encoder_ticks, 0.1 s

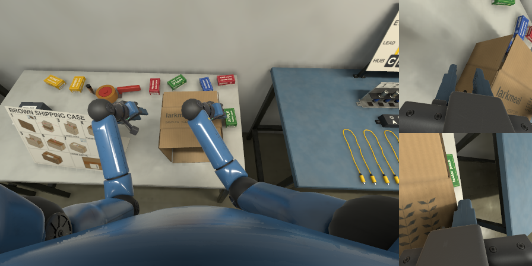R joints -32 17 91 -45 -102 11, 553 -105 965, 38 -58 -72, 1 -77 63, 0. L joints 15 6 113 23 -92 16, 549 254 977, 50 -26 -83, 30 -84 45, 30. Torso joints 732. Base. Head 0 61. Camera 95 0 1639, 48 0 -88, 0 -100 0
1686,2245,3082,1532,887,2172,0,2221,2118,3333,2307,997,2232,30,732,0,0,2048,2048,2746

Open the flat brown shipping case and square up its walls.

1766,2206,3186,1672,904,2151,0,2239,2081,3331,2406,1070,2223,34,732,0,0,2048,2050,2746
